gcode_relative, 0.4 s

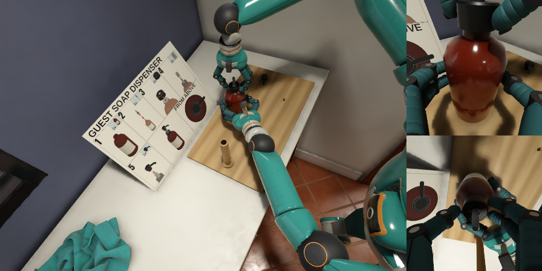R 448 -454 170, 1 0 -100, -97 22 -1, 38, tips 0 -28 146, 12 27 147, -12 27 146. L 445 -450 88, 29 -93 -25, -96 -30 -1, 67, tips 0 43 145, 12 -41 146, -12 -42 146. Base. Camera 431 97 765, 16 -51 -84, -98 -3 -17

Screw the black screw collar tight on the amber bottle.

T1 G91 G1 X-0.5 Y-0.4 Z0.7 A0.0 B0.0 C0.0 S28.4
T1 M100 (thumb) 0.0 6.1 0.0
T1 M100 (index) 0.0 -4.9 0.1
T1 M100 (middle) 0.0 -4.4 0.1
T2 G91 G1 X0.0 Y0.0 Z0.0 A0.0 B0.0 C0.0 S51.7
